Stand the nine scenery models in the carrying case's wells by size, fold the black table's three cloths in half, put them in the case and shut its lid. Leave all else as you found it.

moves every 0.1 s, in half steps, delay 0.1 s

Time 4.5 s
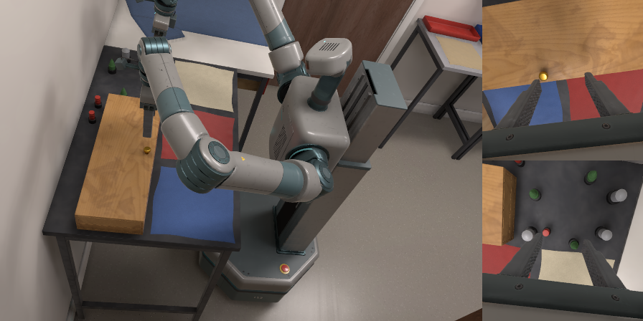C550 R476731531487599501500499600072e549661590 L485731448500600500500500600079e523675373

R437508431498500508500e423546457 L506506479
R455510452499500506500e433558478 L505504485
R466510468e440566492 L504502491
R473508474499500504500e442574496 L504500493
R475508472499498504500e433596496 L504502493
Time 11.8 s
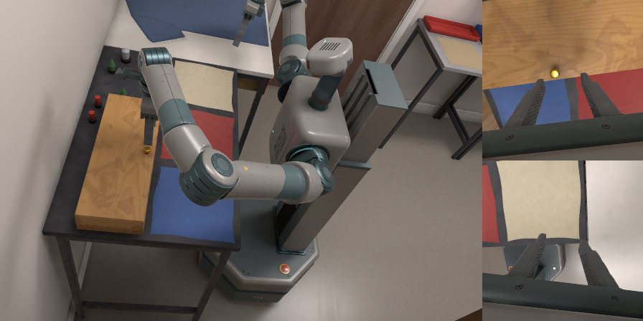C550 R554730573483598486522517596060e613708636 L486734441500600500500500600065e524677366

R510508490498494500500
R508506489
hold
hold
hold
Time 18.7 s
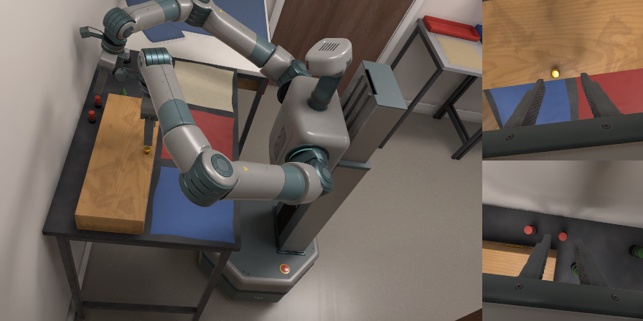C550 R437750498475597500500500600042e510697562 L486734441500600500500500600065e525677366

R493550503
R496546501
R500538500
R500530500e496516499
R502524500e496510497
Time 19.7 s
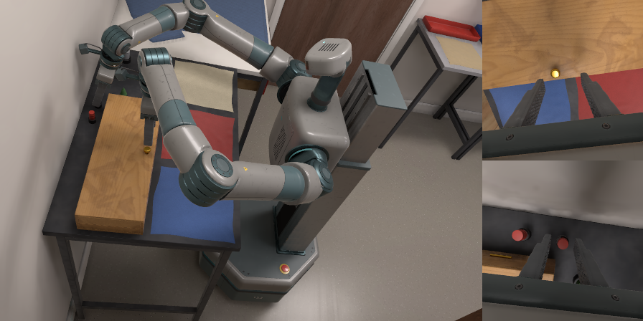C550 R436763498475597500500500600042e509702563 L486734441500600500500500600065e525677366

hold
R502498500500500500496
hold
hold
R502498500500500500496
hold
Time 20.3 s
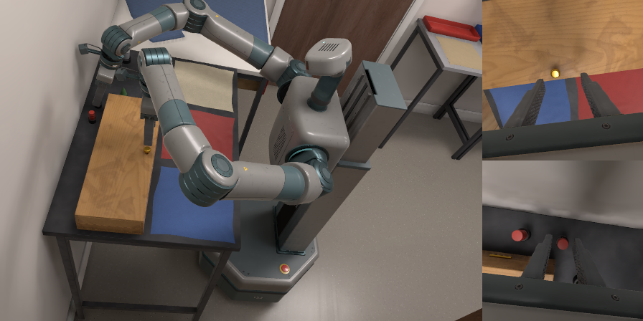C550 R436763498475597500500500600034e509702563 L486734441500600500500500600065e525677366

R502496500500500500496
hold
R502498500500500500496
R502498500
R502498500500500500496
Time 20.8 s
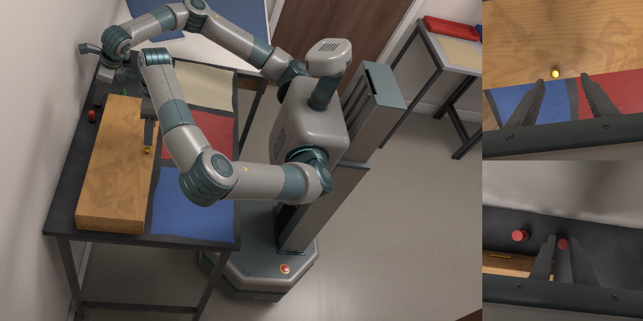C550 R436763499475597500500500600026e509702562 L486734441500600500500500600065e525677366

hold
R502498500500500500496
hold
R502498500500500500496
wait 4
R502490498
R504484501
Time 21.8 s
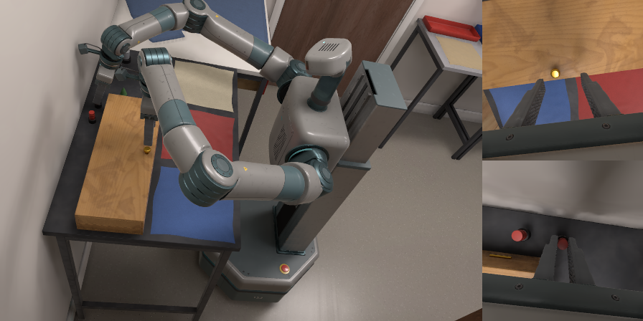C550 R436763499475597500500500600018e509702562 L486734441500600500500500600065e525677366

R504476511
R505476526
R506480548
R506488569
R506494579
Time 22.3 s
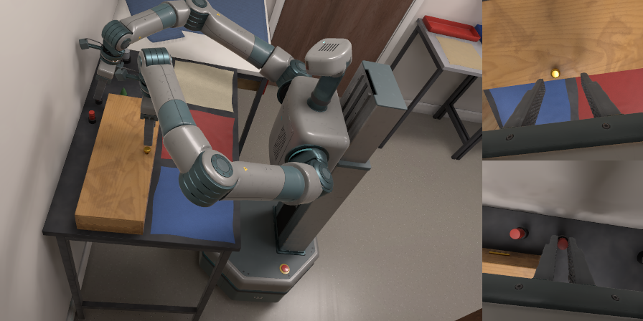C550 R436760502475597500500500600018e510701565 L486734441500600500500500600065e525677366

R507496581
R507498575
R506498569502500500500
R505502556
R503508544
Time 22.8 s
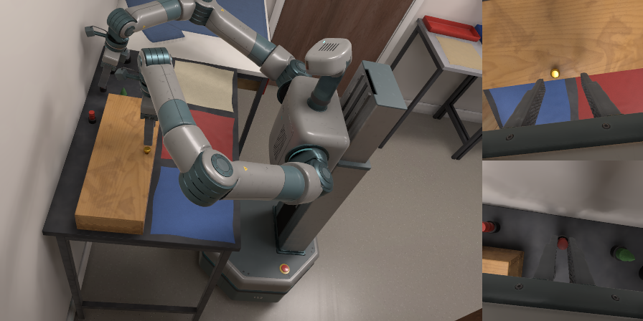C550 R437759518475597500500500600018e516702578 L486734441500600500500500600065e525677366

R502514527
R503518515
R503516507
R502514500
R502508500
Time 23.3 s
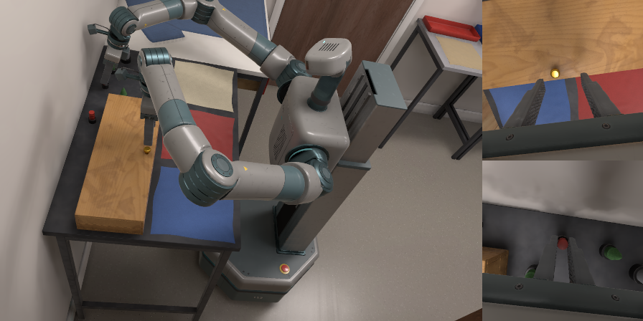C550 R437762523475597500500500600018e517704581 L486734441500600500500500600065e525677366

hold
hold
hold
hold
R502498498500500500524
hold
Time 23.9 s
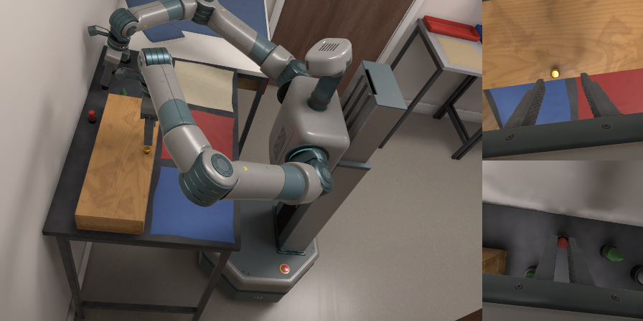C550 R437763523475597500500500600018e517704581 L486734441500600500500500600065e525677366

hold
hold
hold
R502498500
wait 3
R502488500
R502476498
R502458498
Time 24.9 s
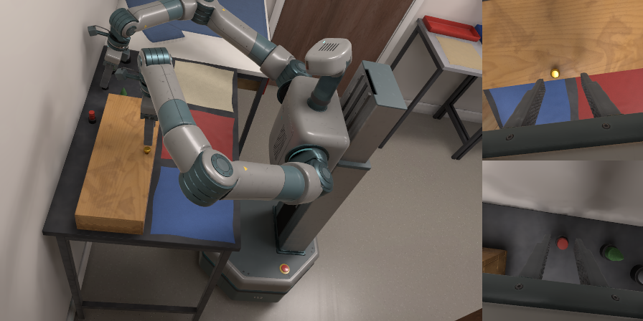C550 R437763523475597500500500600042e517704581 L486734441500600500500500600065e525677366

R503446495
R501446474
R499454445498500500500
R498472414e472478431
R496486391
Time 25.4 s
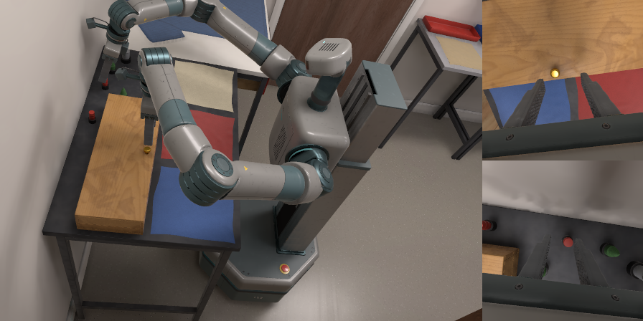C550 R437753516475597499500500600042e515699575 L486734441500600500500500600065e525677366

R495494380
R495496376
R497496381
R497498389
R498498402
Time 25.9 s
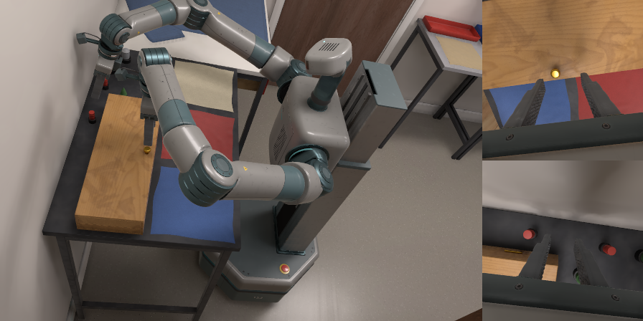C550 R436753495475597500500500600042e510697560 L486734441500600500500500600065e525676366

R499500416
R499508438
R501516457
R501522478
R502520490
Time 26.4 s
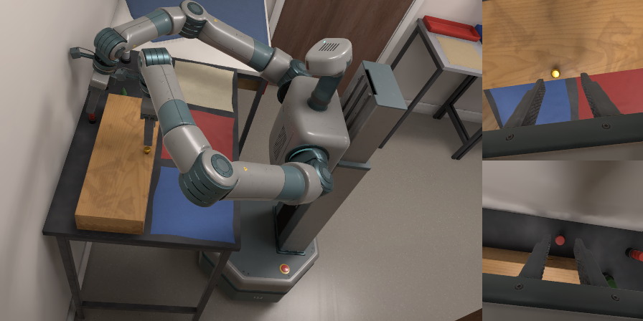C550 R435754480475597500500500600042e506697546 L486734441500600500500500600065e525676366

R502514498
hold
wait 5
R502498502
hold
hold
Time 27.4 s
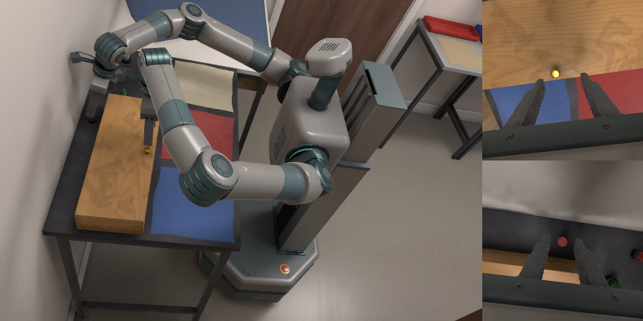C550 R435757480475597499500500600042e506699545 L486734441500600500500500600065e525676366

R502508502
R502520500
R502528500502500500500
R500528500
R500522500
R502516500
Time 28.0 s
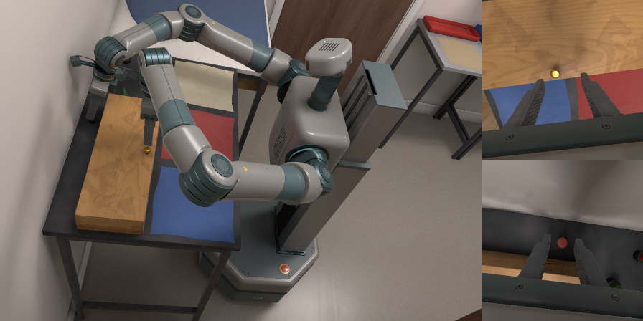C550 R435761480475597500500500600042e505701546 L486734441500600500500500600065e525676366

R502510502
hold
R502500502
hold
hold
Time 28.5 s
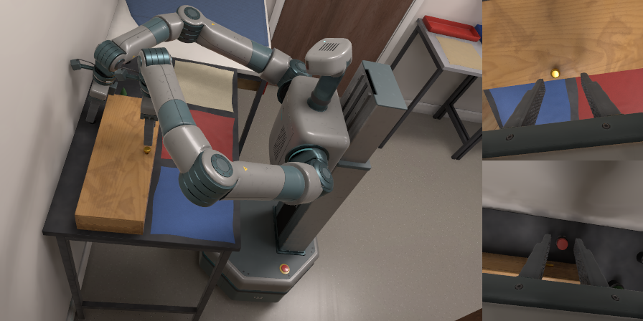C550 R435763480475597500500500600042e505702546 L486734441500600500500500600065e525676366

R502498500500500500496
hold
R502498500500500500496
hold
R504498501500500500496
hold
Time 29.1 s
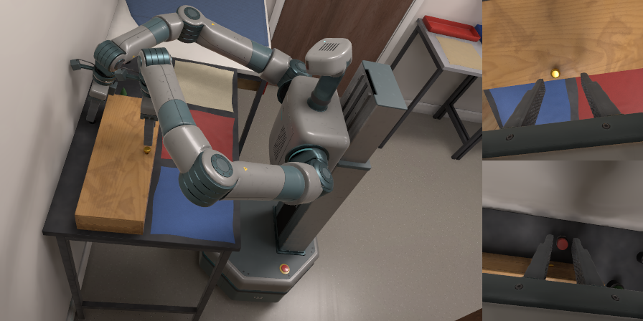C550 R435763480475597500500500600034e505702546 L486734441500600500500500600065e525676366

R502496500500500500496
hold
R502496500500500500496
R502498500
R502498500500500500496
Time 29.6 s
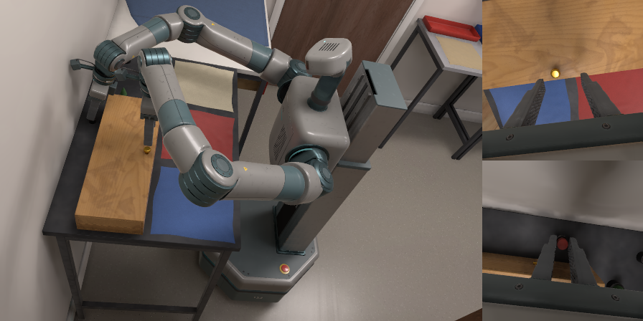C550 R435763480475597500500499600022e505702546 L486734441500600500500500600065e525676366

hold
R502498502500500500496
hold
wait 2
R502490500 L502498500502500502485
R502480500 L502500500
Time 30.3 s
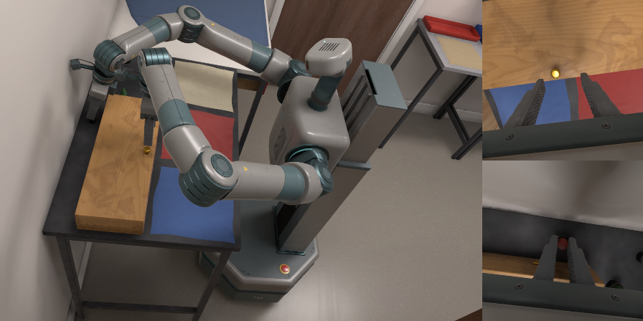C550 R435763480476597500500499600018e505702546 L486734441500600500500500600058e525677366

R504460499 L502500498
R504444501 L502502498500500502500
R507430508 L500504498499500504500
R510424520498500500500 L501506496499500506500
R519426547 L501508496501500506500
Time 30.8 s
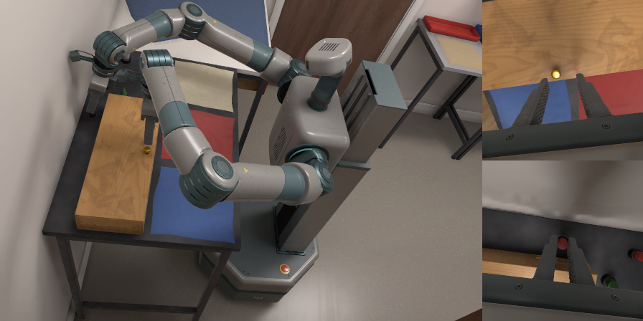C550 R435753481475597500500500600018e507697545 L486735440498600500500500600050e525677365

R528436571 L501508496500500508500
R541448588 L501508496500500508500
R552460591500500500500e534476593 L501508496
R568472586 L501508496501500506500
R580482578 L501508494501500506500
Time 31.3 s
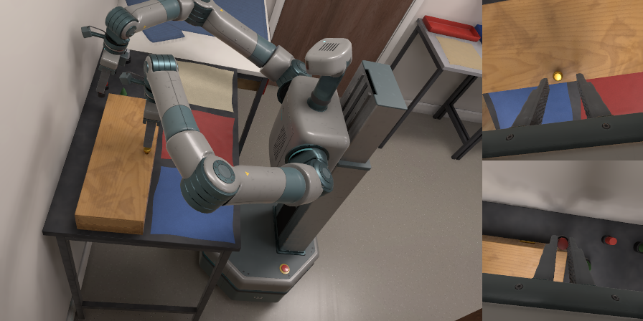C550 R443742496475597500500500600018e513691562 L486737439493600500500500600050e526678362

R591488572 L501508494500500508500
R593490571 L501508494500500508497
R595492571 L501508494500500508500
R593492571 L501508494
R590492566 L501508494499500506500
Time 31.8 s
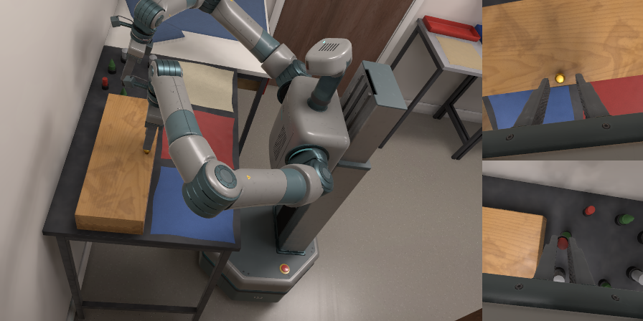C550 R459741510474597500500500600018e520690579 L486739438488599501500499600047e527678360

R585494563 L501506496499500506500
R574494554e546500563 L501506496499500506500
R565494549 L501504496501500506500
R555494540 L501504496
R546496532 L501504496
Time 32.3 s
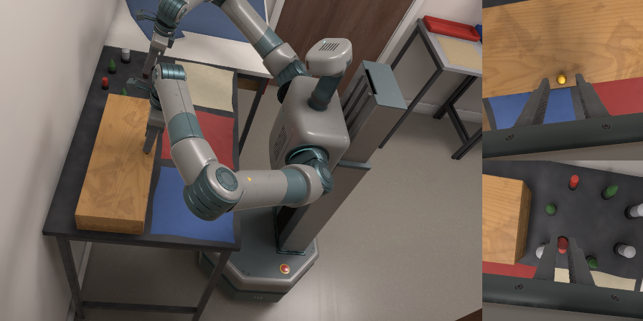C550 R475740521475597500500500600018e531690594 L485740437484599500500500600047e528679359

R536496524 L501502496500500502500
R527496518
L502500498
hold
R504498501
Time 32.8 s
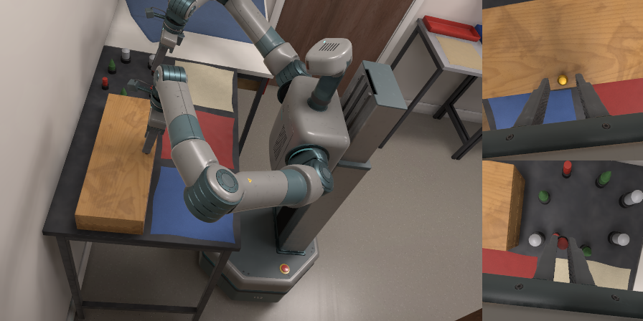C550 R481739526475597500500500600018e535690600 L485741437483599500500500600047e528679358

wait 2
L502506498
L502516498
L502526498
L500530498
L500528498
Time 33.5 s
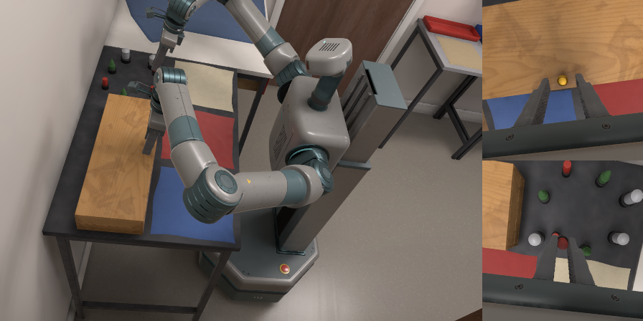C550 R481739526475597500500500600018e536690600 L485743437483599500500500600047e528680358

L502524498e496510497
L502518498
L502512498
hold
hold
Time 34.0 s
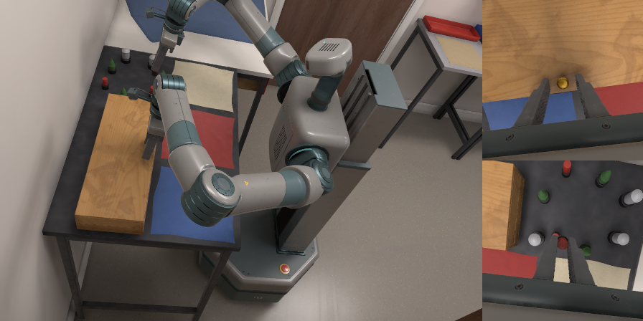C550 R481739526475597500500500600018e536690600 L485748437483599500500500600047e527682357

L502500500
L502500500
hold
hold
L502498498500500500493
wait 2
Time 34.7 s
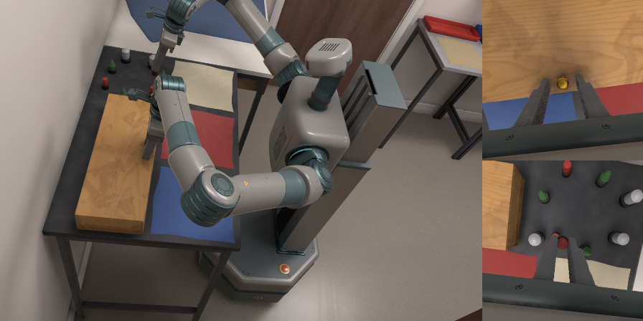C550 R481739526475597500500500600018e536690600 L485749437483599500500500600046e527682357

L500498500500500500493
hold
L502498500500500500493
hold
L502498498500500502493
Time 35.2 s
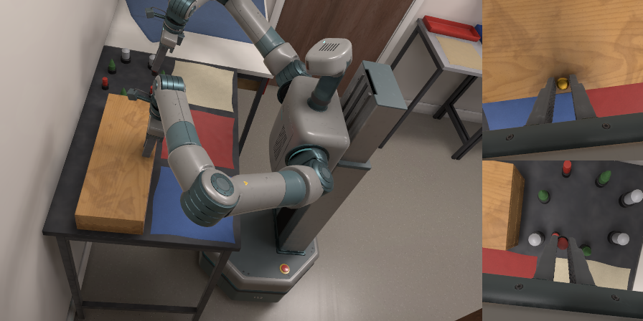C550 R481739526475597500500500600018e536690600 L485749437483599500500500600026e527682357

hold
L502498498500500500493
hold
hold
L502498498500500500504
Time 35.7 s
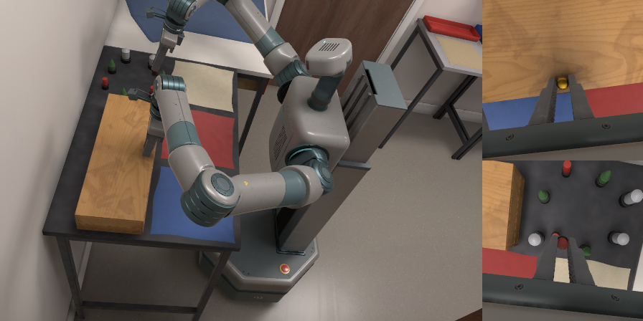C550 R481739526475597500500500600018e536690600 L485749437483599500500500600022e527682357

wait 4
L500494498
L496486499
L488472498
L480456498
L474448499
L470446498
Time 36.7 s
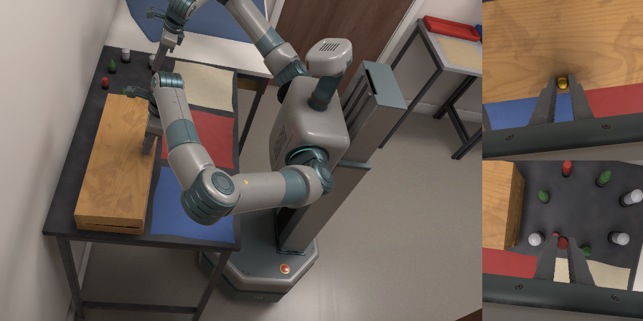C550 R481739526475597500500500600018e536690600 L484745437484599500500500600022e527682358

L465448499
L462450498
R502498498 L462454498e498482520
L462458498
L467468499
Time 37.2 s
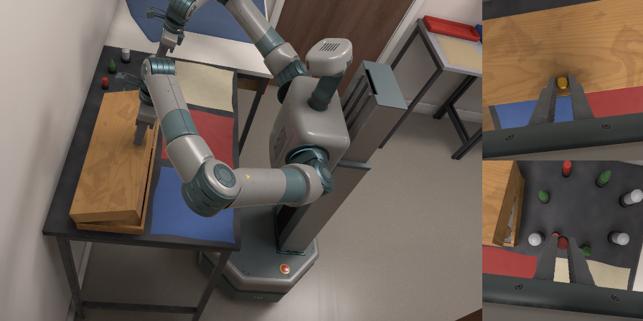C550 R481739526475597500500500600018e536690600 L477735437484599500500500600022e527677362

L474476499
L484486499
L490492498
hold
hold
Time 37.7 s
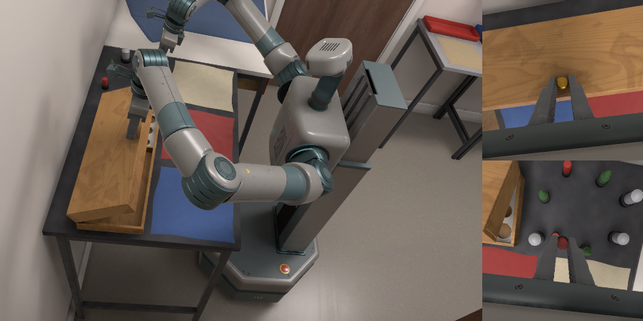C550 R481739526475597500500500600018e536690600 L473731437484599500500500600022e526676364

hold
L490496498500502502500
L480490498499502504500
L466480497
L453474498
L445472499
